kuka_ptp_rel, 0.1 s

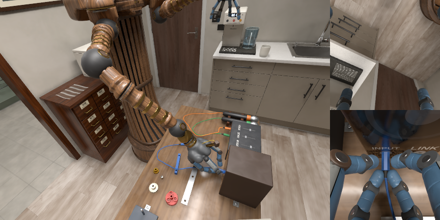R joints 44 89 -136 79 32 -12 -144, 879 -373 52, 64 16 -75, -35 -81 -47, 21, tips 0 -27 179, 27 0 179, 3 14 181, -13 -2 181. L joints -16 108 74 113 -113 -97 -10, 469 567 528, 0 0 -100, 0 -100 0, 195, tips 0 110 179, 110 0 179, 0 -110 179, -110 0 179. Torso joints 419. Base. Camera 984 -787 754, -53 56 -63, 78 62 -10

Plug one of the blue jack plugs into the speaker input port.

R: GRIP(26.5)
R: SET_middle({middle_x 3.0, middle_y 5.9, middle_z 2.1})
R: SET_ring({ring_x -6.0, ring_y -2.6, ring_z 2.0})
SET_base({forward -0.2, left 0.0, turn_left -0.06})
